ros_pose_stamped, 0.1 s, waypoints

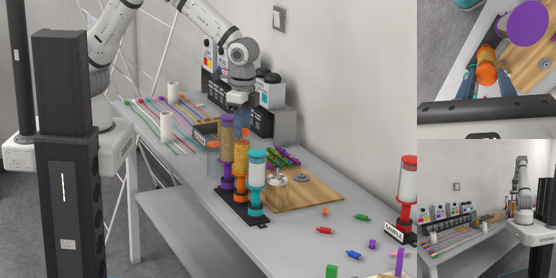R -134 -511 240, 1 0 -100, 94 -35 1, 39. Base. Camera -1940 -694 919, 92 14 -36, 15 -99 0
pose: {position: {x: -0.1336, y: -0.5108, z: 0.2404}, orientation: {x: 0.822, y: 0.570, z: 0.003, w: 0.003}}
gripper: {position: 0.0387}
base: {forward: 0.0000, left: 0.0000, turn_left: 0.000}

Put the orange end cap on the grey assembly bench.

pose: {position: {x: -0.1319, y: -0.5102, z: 0.2495}, orientation: {x: 0.825, y: 0.565, z: 0.002, w: 0.003}}
gripper: {position: 0.0274}
base: {forward: -0.0003, left: 0.0000, turn_left: 0.000}
